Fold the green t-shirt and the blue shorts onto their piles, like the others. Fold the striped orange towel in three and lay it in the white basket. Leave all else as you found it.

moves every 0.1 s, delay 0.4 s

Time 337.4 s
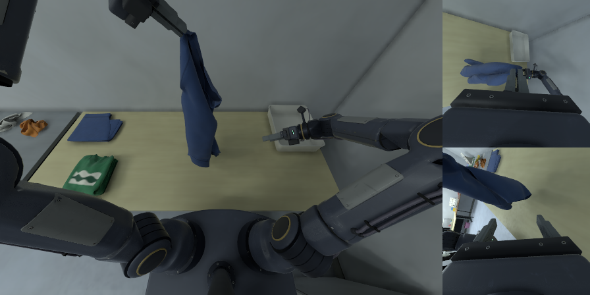C556 R551630349419556518557566549087e594546279 L479533355558570542580443484003e431532264 E500555

hold
hold
hold
hold
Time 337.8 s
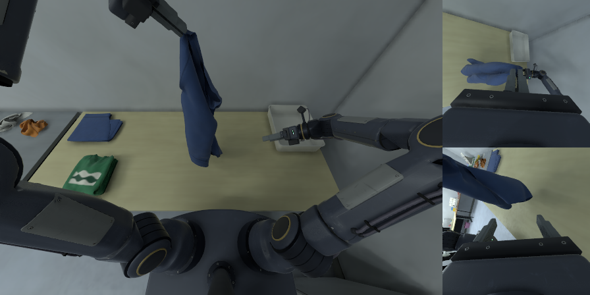C556 R551630349419556518557566549087e594546279 L479533355558570542580443484003e431532264 E500555

hold
hold
hold
hold
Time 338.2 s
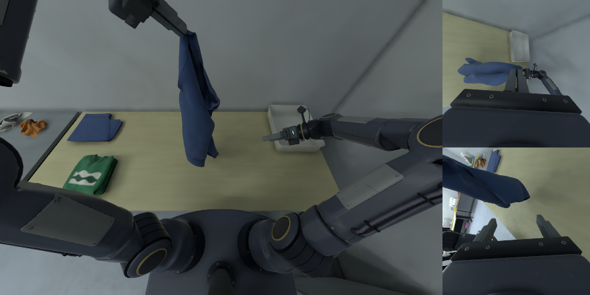C556 R551630349419556518557566549087e594546279 L479533355558570542580443484003e431532264 E500555

hold
hold
hold
hold
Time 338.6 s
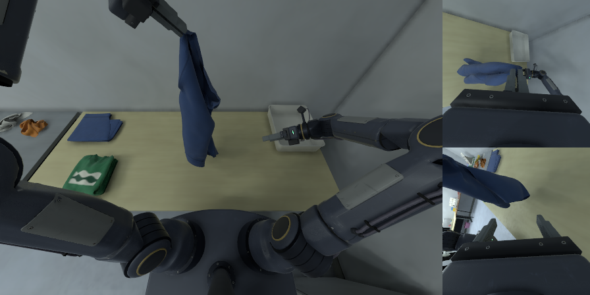C556 R551630349419556518557566549087e594546279 L479533355558570542580443484003e431532264 E500555

hold
hold
hold
hold
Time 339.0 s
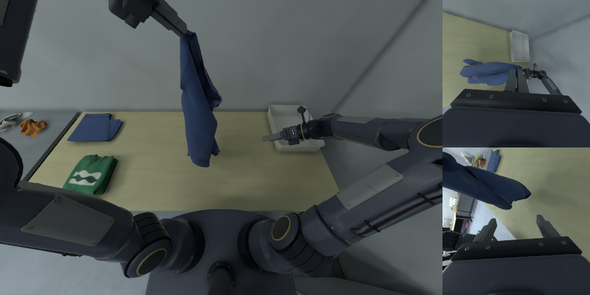C556 R551630349419556518557566549087e594546279 L479533355558570542580443484003e431532264 E500555

hold
hold
hold
hold
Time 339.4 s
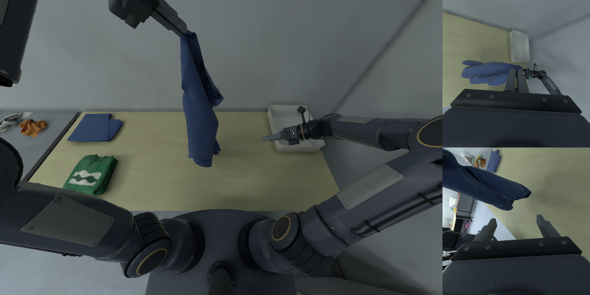C556 R551630349419556518557566549087e594546279 L479533355558570542580443484003e431532264 E500555

hold
hold
hold
hold
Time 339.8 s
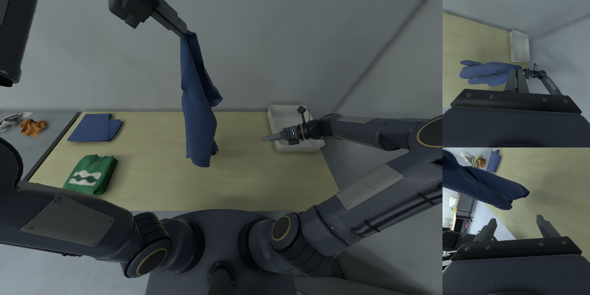C556 R551630349419556518557566549087e594546279 L479533355558570542580443484003e431532264 E500555

hold
hold
hold
hold
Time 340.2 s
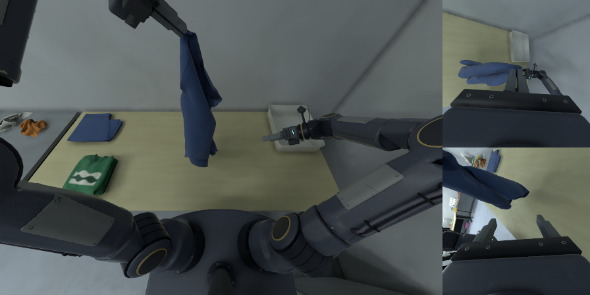C556 R551630349419556518557566549087e594546279 L479533355558570542580443484003e431532264 E500555

hold
hold
hold
hold
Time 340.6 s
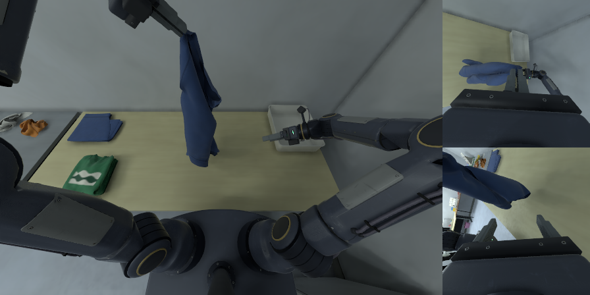C556 R551630349419556518557566549087e594546279 L479533355558570542580443484003e431532264 E500555

hold
hold
hold
hold
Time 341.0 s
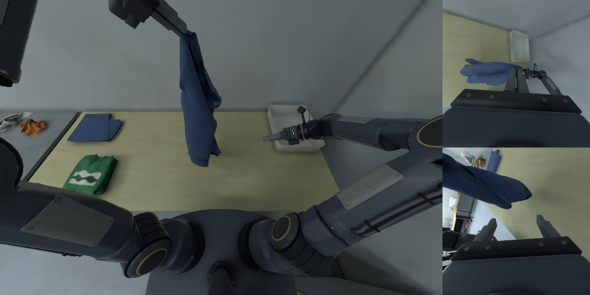C556 R551630349419556518557566549087e594546279 L479533355558570542580443484003e431532264 E500555

hold
hold
hold
hold
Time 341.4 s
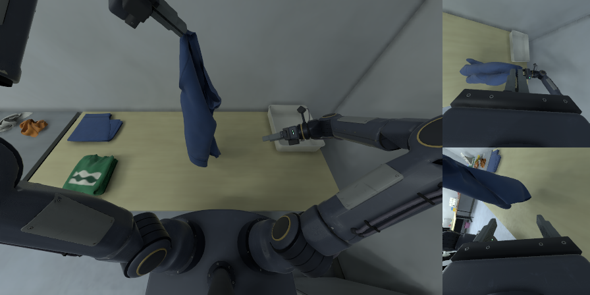C556 R551630349419556518557566549087e594546279 L479533355558570542580443484003e431532264 E500555

hold
hold
R504498497501499498497 L504499502501500499500
R509497495501499496500 L508498507502499499500
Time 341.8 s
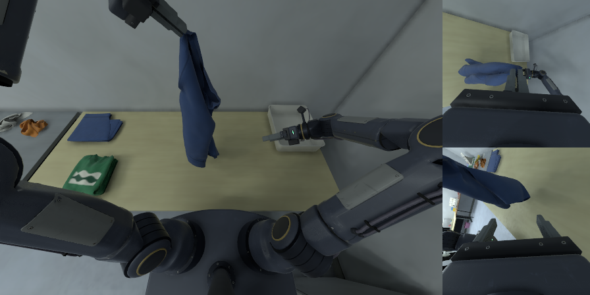C556 R551630349419556518557566549087e594546279 L479533355558570542580443484003e431532264 E500555

R516496493501499494500 L514498512502498498500
R520496491502498493500 L518497515503498498500e515499510
R522495490502498493489 L520498517503497498500
R521495489502498492484 L520497517504497498500
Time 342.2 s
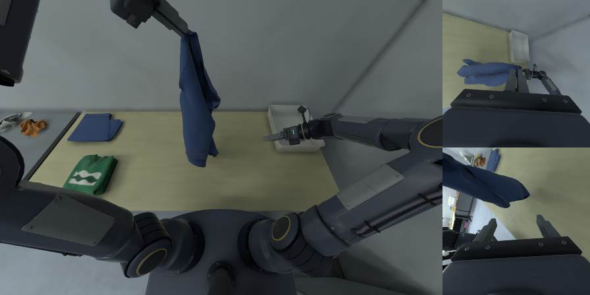C556 R553630349421559518558564550087e594545278 L480533356558569543580442484003e432532265 E500555

R522495490502497492500 L519497517504497498500
R521495490502497492495 L518497517503497498500
R522495490502498492500 L519497518503497498500
R522495490502498492494 L519497517504498498500
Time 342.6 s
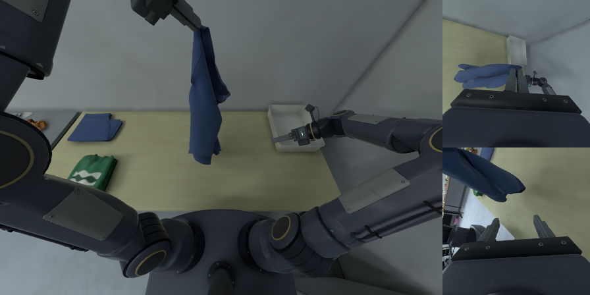C556 R562628345427566517563556553068e591543273 L488532364558566548579441485003e438531269 E500555

R521495490502498492500 L519496516504498498500
R521494490502498492495 L519497517503497498500
R522494490502498492500 L519497517503497498500
R522495490502497492494 L519497517504497498500
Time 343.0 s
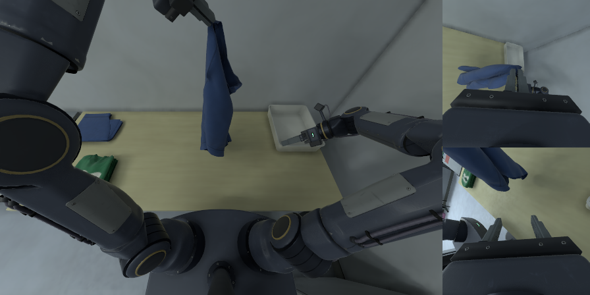C556 R571626341434573517567547557057e590540268 L497531371558563553579440485003e444532274 E500555

R521495490502497491500 L519496517504497498500
R520495491502498492500 L518497516503497498500
R517495492501498493500 L514497513503498498500
R512496494501499495500 L510498509
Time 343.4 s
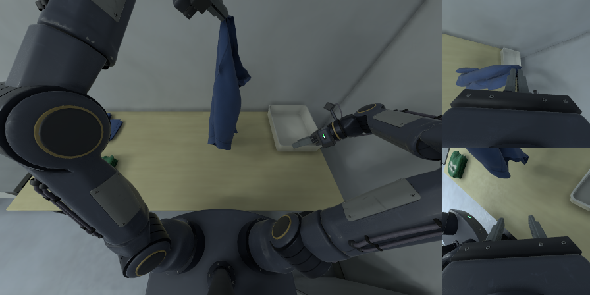C556 R581624337443580517570538560046e588538264 L505531379557559557578439486003e450533280 E500555

R506497496 L505498504
R501499498500500499497
hold
hold
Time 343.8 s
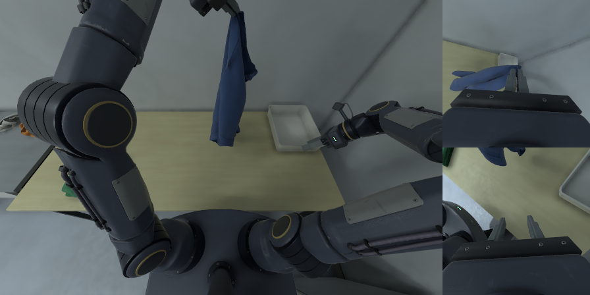C556 R588623335450585517572529563046e586537261 L512530385556556561577438486003e456536285 E500555

hold
hold
hold
hold
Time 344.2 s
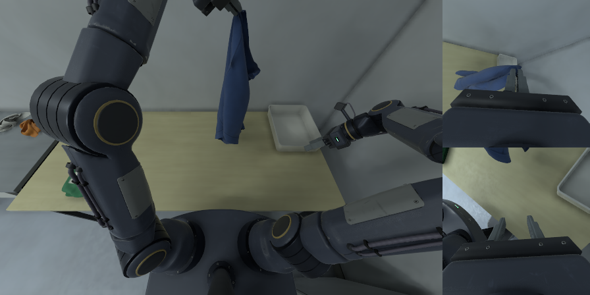C556 R589623334451585517572529563043e586537261 L512530386556556561577438486003e457536286 E500555

hold
L498498498
hold
hold
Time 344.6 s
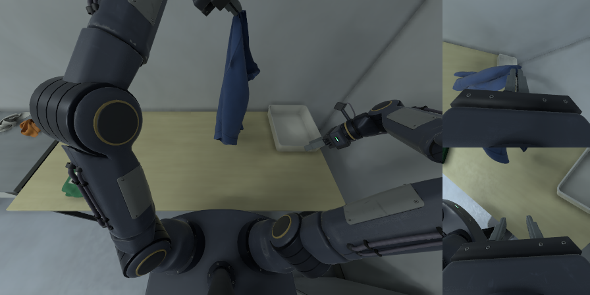C556 R589623334451585517572529563043e586537261 L512530386556556561577438486003e457536286 E500555

L498499498
hold
hold
L494504497500500500500
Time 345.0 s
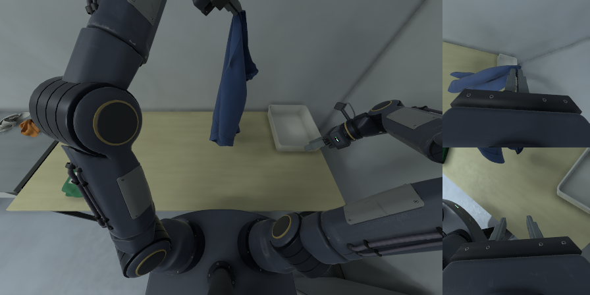C556 R589623334451585517572529563043e586537261 L512530386556556561577438486003e456536286 E500555

L487511495498501501500
R498499498 L478521492497503503500
L471529489496504504500
L467535487496504503500
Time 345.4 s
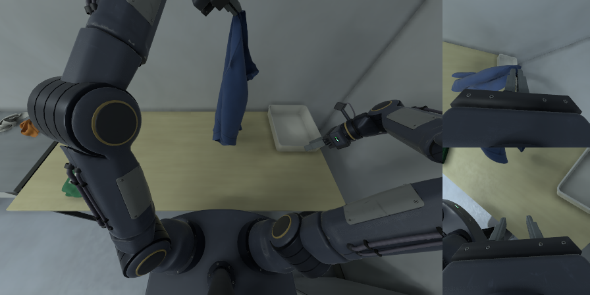C556 R589623334451585517572529563043e586537261 L512531385556556561577438486003e456536285 E500555

R499499499 L466535486497503503500
L467536486497503503500
L467535486497503503500
L469534486496503502500
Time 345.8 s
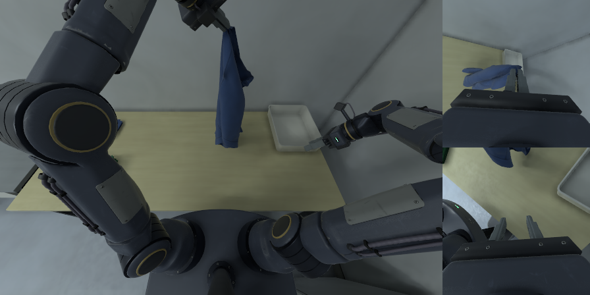C556 R588623334451585517572529563043e586537261 L501542382556562555579441485003e447533279 E500555

L469534486496503502500
L468536486496503502500
L468535486497502502500
L469535485497502502500
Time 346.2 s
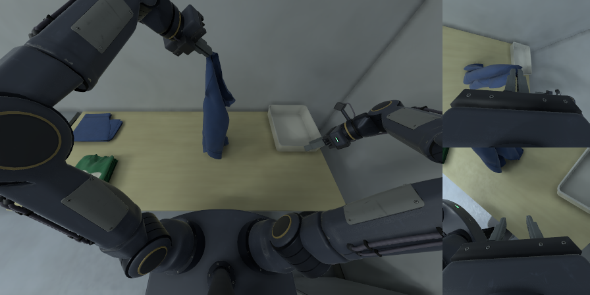C556 R588623334451585517572529563043e586537261 L488558377556566550581443485003e437532272 E500555

L469536485497502502500
L470535485497502501500
L469535485497502501500
L469535485497502501500
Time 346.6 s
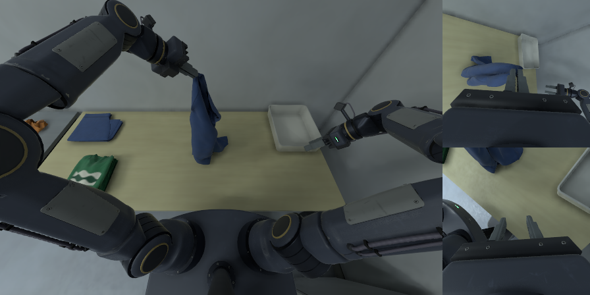C556 R588623334451585517572529563043e586537261 L475573371556570544582445484003e431532268 E500555

L469536485497502502500
L470535485497502502500
L470535485497502502500
L469536485497502501500
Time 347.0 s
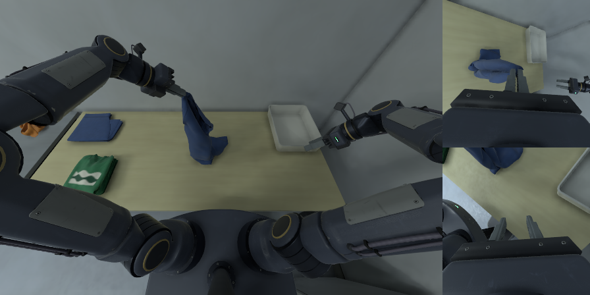C556 R588623334451585517572529563043e586537261 L463588366556573540582445484003e427533265 E500555

L469535485498502501500
L470534485498502502500e501501510
L470535485497502502500
R499500499501498499500 L469536485497502502500
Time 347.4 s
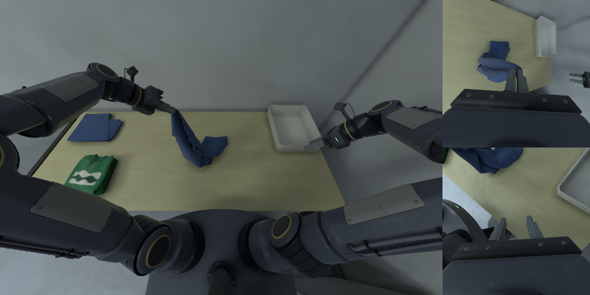C556 R588623334451585517572529563043e586537261 L450604360555576535583447484003e425534266 E500555

R498501500501495497500 L468535485497502502500
R497501501501494496500 L469534485
R495503503502493496500 L469536485498501501500
R493504504502493496500 L469535485498501502500
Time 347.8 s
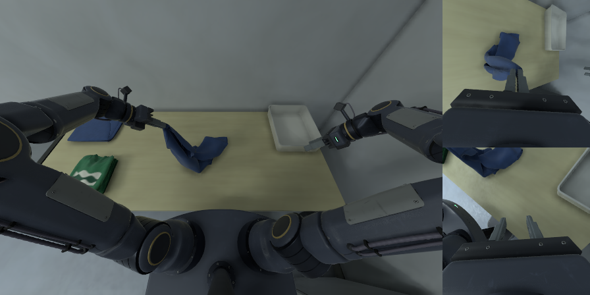C556 R588623334451586517572528564043e586537261 L437619354555578531584448483003e425535271 E500555

R491505505501494496500 L469535486497501502500
R490505507501494496500 L469535486497501502500
R489506508501493496500 L469535485498501502500
R488507509502493496500 L468535485498502502500
